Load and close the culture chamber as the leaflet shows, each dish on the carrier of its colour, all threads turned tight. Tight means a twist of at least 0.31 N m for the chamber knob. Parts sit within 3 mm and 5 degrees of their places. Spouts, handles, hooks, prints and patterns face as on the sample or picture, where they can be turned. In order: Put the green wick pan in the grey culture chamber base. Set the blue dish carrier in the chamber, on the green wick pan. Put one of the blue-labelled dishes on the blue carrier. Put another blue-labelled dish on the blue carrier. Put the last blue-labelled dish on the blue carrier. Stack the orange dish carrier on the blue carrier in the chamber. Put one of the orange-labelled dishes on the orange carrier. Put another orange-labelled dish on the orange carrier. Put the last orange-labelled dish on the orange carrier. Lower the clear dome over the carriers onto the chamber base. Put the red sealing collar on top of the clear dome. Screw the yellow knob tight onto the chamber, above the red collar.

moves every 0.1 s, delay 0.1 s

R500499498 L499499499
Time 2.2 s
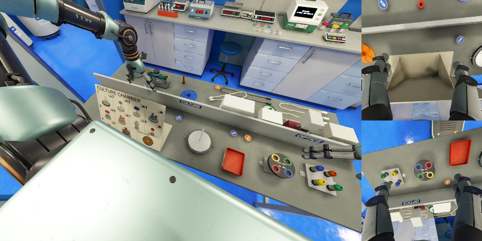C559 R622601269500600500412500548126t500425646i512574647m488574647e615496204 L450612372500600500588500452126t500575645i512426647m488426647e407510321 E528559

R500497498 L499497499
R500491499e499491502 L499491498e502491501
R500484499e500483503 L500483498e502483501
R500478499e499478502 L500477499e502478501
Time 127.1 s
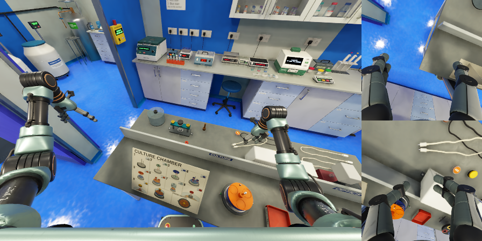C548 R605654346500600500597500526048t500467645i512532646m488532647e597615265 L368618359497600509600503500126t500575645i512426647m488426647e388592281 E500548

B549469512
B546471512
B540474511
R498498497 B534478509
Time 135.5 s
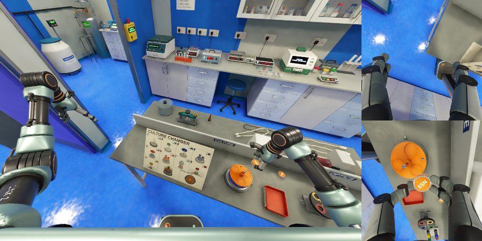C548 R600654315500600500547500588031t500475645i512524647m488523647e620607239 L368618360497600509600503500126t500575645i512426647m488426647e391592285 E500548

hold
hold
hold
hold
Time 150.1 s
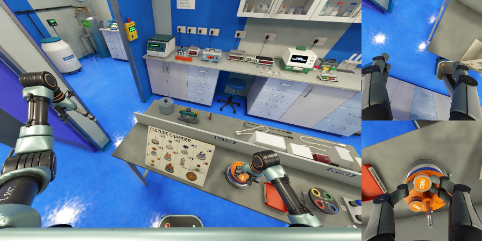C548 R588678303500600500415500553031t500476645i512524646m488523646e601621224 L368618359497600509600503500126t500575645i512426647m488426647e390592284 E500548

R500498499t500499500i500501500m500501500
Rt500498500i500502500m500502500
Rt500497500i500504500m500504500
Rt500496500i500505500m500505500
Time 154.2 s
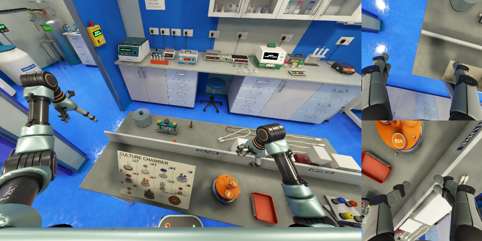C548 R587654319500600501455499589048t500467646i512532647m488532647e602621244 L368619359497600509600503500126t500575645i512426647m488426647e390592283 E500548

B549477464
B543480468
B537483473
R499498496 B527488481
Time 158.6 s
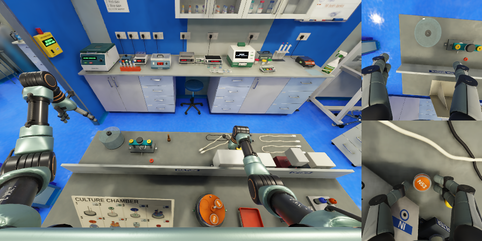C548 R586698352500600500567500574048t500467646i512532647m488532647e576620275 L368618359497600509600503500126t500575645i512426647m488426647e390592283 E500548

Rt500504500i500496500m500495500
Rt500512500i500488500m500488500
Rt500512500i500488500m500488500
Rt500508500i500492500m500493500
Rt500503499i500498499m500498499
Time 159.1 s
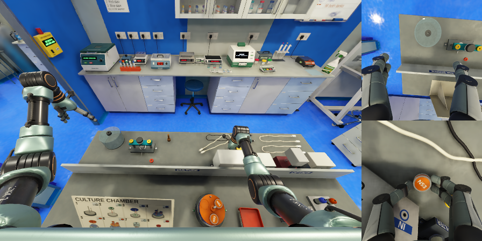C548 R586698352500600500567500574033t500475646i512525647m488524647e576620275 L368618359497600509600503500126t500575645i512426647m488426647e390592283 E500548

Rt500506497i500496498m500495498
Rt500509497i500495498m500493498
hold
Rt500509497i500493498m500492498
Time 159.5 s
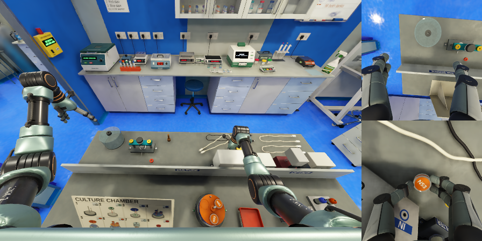C548 R586698352500600500567500574032t500475645i512524646m488524647e576620275 L368618359497600509600503500126t500575645i512426647m488426647e390592283 E500548

hold
hold
R500483499
R500465499
R501454499
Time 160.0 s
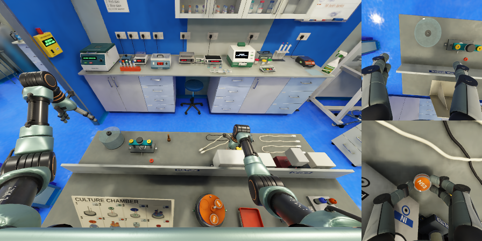C548 R586693352500600500567500574031t500476645i512524646m488524647e576621274 L368618359497600509600503500126t500575645i512426647m488426647e390592283 E500548

R501450498
R500447499
R500448499499498500500
R499459499499487500500
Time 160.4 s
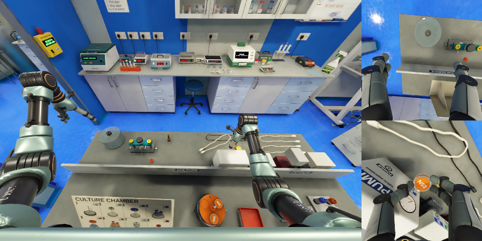C548 R586671352500600501567500574031t500476645i512524646m488524647e579621273 L368618359497600509600503500126t500575645i512426647m488426647e390592283 E500548

R497471500500476500500
R493478500500471500500
R488482500500468500500
R483486501500468500500
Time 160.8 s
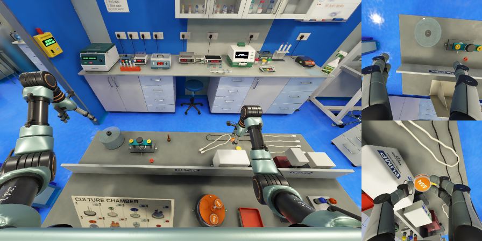C548 R584658353500600500536500593031t500476645i512524646m488524647e580620275 L368618359497600509600503500126t500575645i512426647m488426647e390592283 E500548

R480490502500468500500
R478493502500467500500
R478496502500467500500
R479497501499469500500
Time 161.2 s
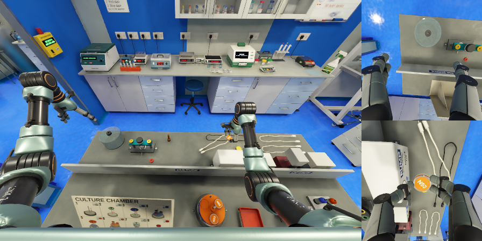C548 R575655354500600500488500599031t500476645i512524646m488524647e574620277 L368618359497600509600503500126t500575645i512426647m488426647e390592283 E500548

R480497501499470500500
R488498500500482500500
R496499499501493500500
hold
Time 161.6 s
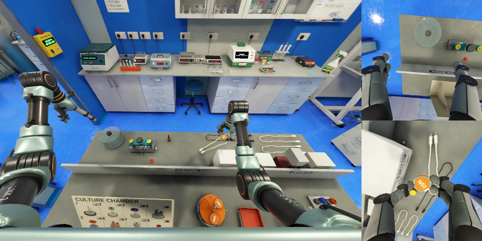C548 R568654354500600500455500589031t500476645i512524646m488524647e567620279 L368618359497600509600503500126t500575645i512426647m488426647e390592283 E500548

R502499499
hold
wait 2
R502499499
hold
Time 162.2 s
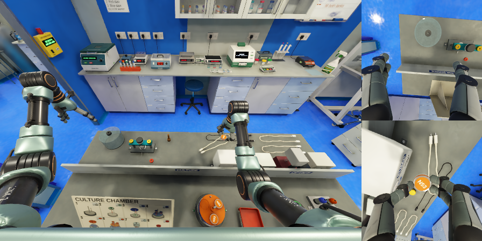C548 R568654355500600500455500589031t500476645i512524646m488524647e566620278 L368618359497600509600503500126t500575645i512426647m488426647e390592283 E500548

hold
hold
B499502498
B495508492
B490517484
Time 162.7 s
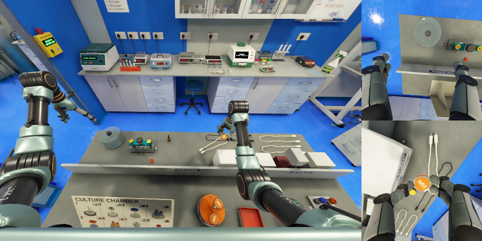C548 R568654355500600500455500589031t500476645i512524646m488524647e567620278 L368618359497600509600503500126t500575645i512426647m488426647e390592283 E500548

B485526476
B480534469
B476541463
B474547457
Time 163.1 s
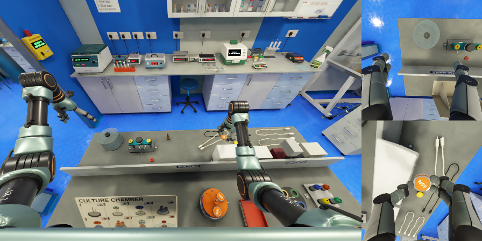C548 R568654354500600500455500589031t500476645i512524646m488524647e565620277 L367618358497600509600503500126t500575645i512426647m488426647e388592282 E500548

B472552452
B470555449
B468557448
B468559446
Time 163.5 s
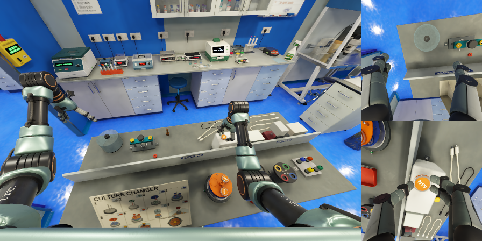C548 R568654355500600500455500589031t500476645i512524646m488524647e567620279 L368618359497600509600503500126t500575645i512426647m488426647e390592283 E500548

B468558447
B470555449
B472551453
R502501501 B474547457
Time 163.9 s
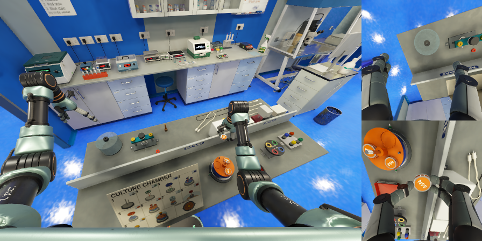C548 R568654355500600500455500589031t500476645i512524646m488524647e567620279 L368618359497600509600503500126t500575645i512426647m488426647e390592284 E500548

B477541462
B481534468
B485526476
B490516485
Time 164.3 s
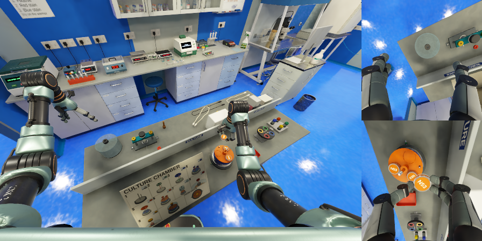C548 R569654355500600500455500589031t500476645i512524646m488524647e568620279 L368618359497600509600503500126t500575645i512426647m488426647e391592284 E500548

B495508492
hold
hold
hold
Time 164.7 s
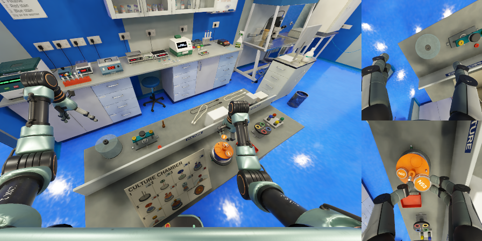C548 R569654355500600500455500589031t500476645i512524646m488524647e568620279 L368618359497600509600503500126t500575645i512426647m488426647e391592284 E500548

hold
hold
hold
hold
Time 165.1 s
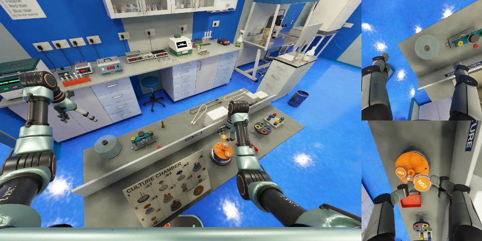C548 R568654354500600500455500589031t500476645i512524646m488524647e566620278 L368618359497600509600503500126t500575645i512426647m488426647e390592283 E500548

hold
hold
R494503487502500500500
R486507476504499500500
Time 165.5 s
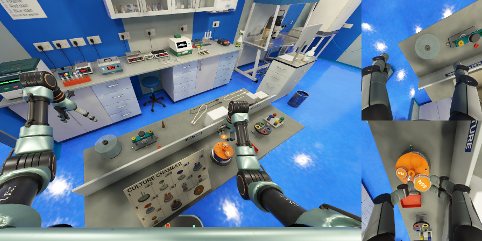C548 R568654355500600500455500589031t500476645i512524646m488524647e567620279 L368618359497600509600503500126t500575645i512426647m488426647e390592283 E500548

R488515479501499500500
R494522488497500500500
R499523496
R500519500
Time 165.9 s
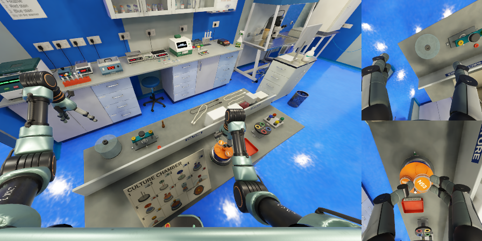C548 R564661348501600501454499589031t500476645i512524646m488524647e563625271 L368618359497600509600503500126t500575645i512426647m488426647e390592284 E500548

R501510500
hold
hold
hold
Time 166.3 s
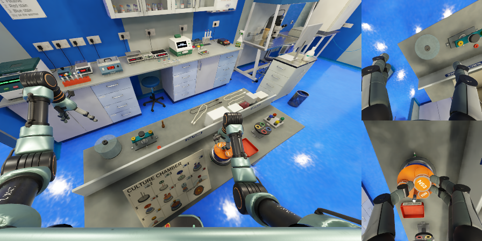C548 R563666347500600500454500589031t500476645i512524646m488524647e562625269 L368618359497600509600503500126t500575645i512426647m488426647e390592283 E500548

hold
hold
R501511499
R500522499
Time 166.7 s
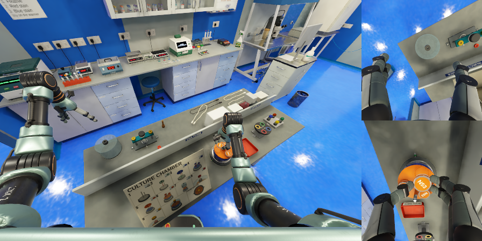C548 R563666347500600500454500589031t500476645i512524646m488524647e563625270 L368618359497600509600503500126t500575645i512426647m488426647e390592283 E500548

R500523498
R500519498
R501514498
R501509499
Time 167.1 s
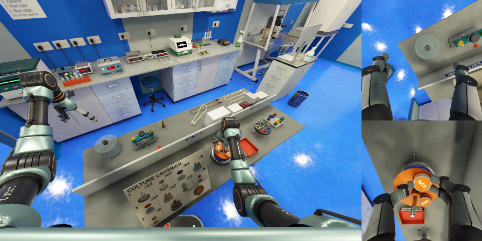C548 R563675347500600500454500589031t500476645i512524646m488524647e562626268 L368618359497600509600503500126t500575645i512426647m488426647e390592283 E500548

R501504499
R501501499
hold
hold
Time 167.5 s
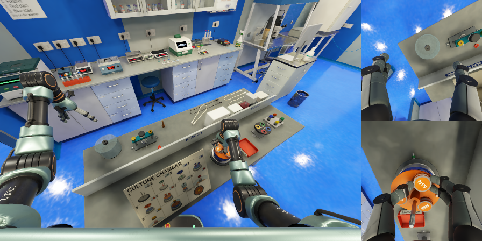C548 R563678347500600500454500589031t500476645i512524646m488524647e562626267 L368618359497600509600503500126t500575645i512426647m488426647e390592283 E500548

Rt500506499i500495499m500494498 L505514498495500499500t500496500i500504500m500504500
Rt500502500i500498500m500498500 L508531499491500497500t500488500i500512500m500512500
Rt500499500i500501500m500501500 L511543500493500498500t500488500i500512500m500512500
R501499500t500498500i500502500m500503500 L512546499t500490500i500511500m500511500
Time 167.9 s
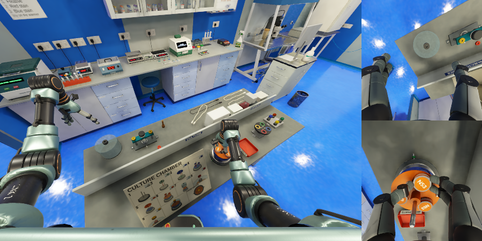C548 R563678347500600500454500589032t500475646i512524646m488523647e562626268 L369625359500600502600500500123t500570646i512431647m488431647e393593286 E500548

Rt500497500i500504500m500504500 L513549497500499500500t500493500i500511500m500511500
R501496498t500496500i500505500m500505500 L511545497t500494500i500511500m500511500
R501483498t500496500m500505500 L511541497t500494500i500511500m500511500
R501468499i500503500 L508535498t500494500i500511500m500511500
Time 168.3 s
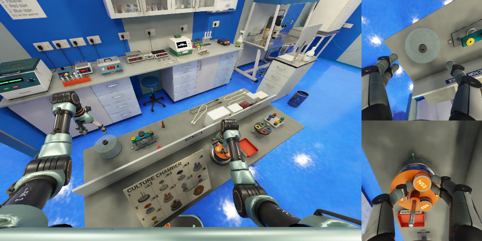C548 R563677347500600500454500589039t500472646i512527647m488527647e562626267 L374647358500600500600500501096t500559646i512445647m488445647e398601283 E500548

R503456500t500498500 L507531499t500493500i500511500m500511500
R507452500501500501500 L504524499t500492500i500511500m500511500
R518455501505500501500 L503513499t500491500i500512500m500512500
R531462502509500500500 Lt500491500i500512500m500512500
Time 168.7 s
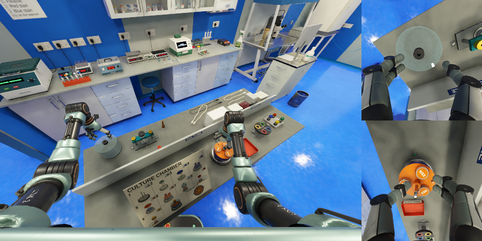C548 R564660347500600501454499589045t500469646i512530647m488531647e564625270 L377661358500600500600500501076t500551646i512458647m488458647e401604282 E500548

R541469503508500500500 Lt500491500i500505500m500505500
R546475504 Lt500492500i500505500m500505500
R548475507501500500500 L501498498t500489500
R546477507 Lt500497499i500504499m500504499
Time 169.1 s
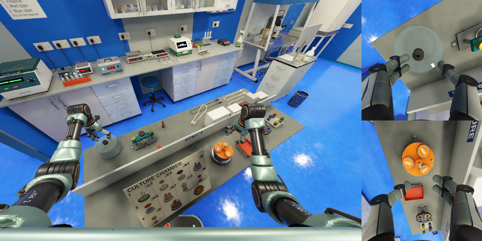C548 R580646350500599511454490588045t500469646i512530647m488531647e581622271 L377662358500600500600500501056t500541646i512467647m488467647e401605282 E500548

R546476507 Lt500487497i500512497m500512497
R545476506 Lt500498500i500501500m500501500
R545475505 Lt500488498i500507499m500507499
R545476505499500499500 Lt500501501i500495501m500495501
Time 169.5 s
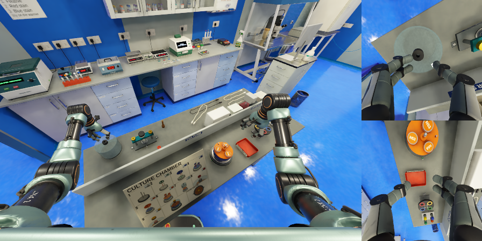C548 R600636353500599511454490588045t500469646i512530647m488531647e598612274 L377662358500600500600500501038t500530644i512475645m488475645e401605282 E500548

R546476505
R542478505499500499500 Lt500504501
R538480505499500499500
R532482504499500499500
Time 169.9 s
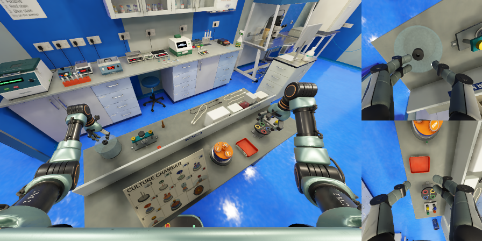C548 R620626355501600510454492589045t500469646i512530647m488531647e608601278 L377661358500600500600500501042t500530645i512471646m488471646e401605282 E500548

R528484503
R522487502499500499500
R513492500
hold
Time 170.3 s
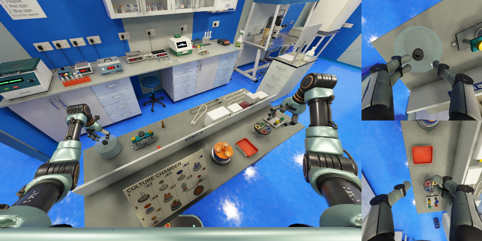C548 R632620357501600508454494589045t500469646i512530647m488531647e611593282 L377661358500600500600500501043t500531645i512471646m488471646e401605282 E500548

hold
hold
hold
hold
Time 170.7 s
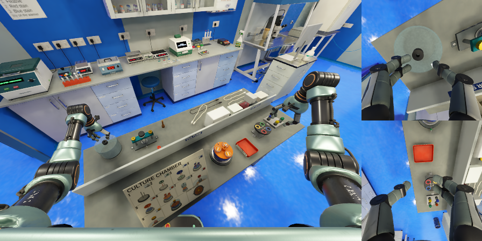C548 R633619357502600508454494589045t500469646i512530647m488531647e611592283 L377662358500600500600500501043t500531645i512471646m488471646e401605282 E500548

R498499499 L499498498
hold
R499499498
hold
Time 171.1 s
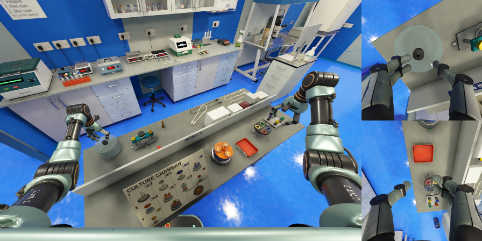C548 R633619357502600508454494589045t500469646i512530647m488531647e611592283 L376661358500600500600500501043t500531645i512471646m488471646e401605281 E500548

hold
L497509499
L495519500
L495521500
L497518500
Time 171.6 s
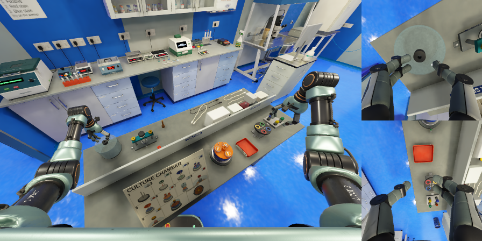C548 R633619357502600508454494589045t500469646i512530647m488531647e611592283 L375666358500600500600500501043t500531645i512471646m488471646e401604283 E500548

L499513500
L500509499
L500504498
hold
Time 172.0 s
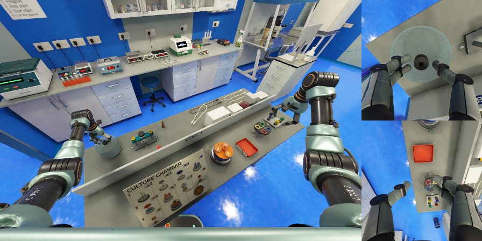C548 R633619357502600508454494589045t500469646i512530647m488531647e611592282 L374672358500600500600500501043t500531645i512471646m488471646e403604284 E500548

hold
Lt500496500i500504500m500504500
Lt500488500i500511500m500511500
Li500511500m500511500
Lt500488500i500512500m500512500
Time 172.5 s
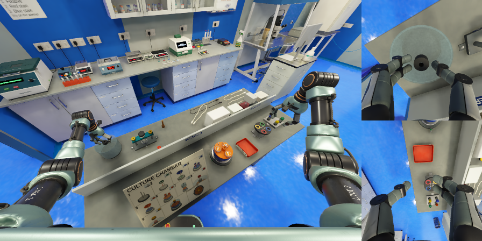C548 R633619357502600508454494589045t500469646i512530647m488531647e611592283 L374673358500600500600500501036t500527645i512474646m488474646e403604284 E500548

Lt500499499i500500499m500500499
Lt500494497i500503498m500503498
Lt500488494i500508496m500507496
Lt500486494i500510497m500510497
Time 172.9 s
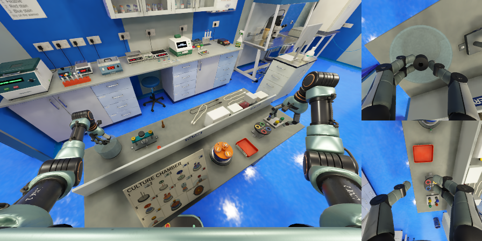C548 R633619357502600508454494589045t500469646i512530647m488531647e611592283 L374673358500600500600500501025t500521645i512479646m488479646e403604284 E500548

Lt500485495i500512497m500511497
Lt500486495
hold
hold
L501482499
